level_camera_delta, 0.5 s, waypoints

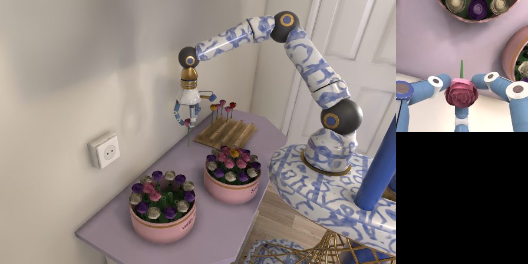R -23 475 857, 0 100 0, -65 0 -76, 30, tips 0 -24 146, 20 11 146, -20 11 146. Base. Camera 725, 2 52 86, 100 -3 0

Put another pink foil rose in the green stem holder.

R413501324499496500485t500503499i497498499m504498499 B500500500
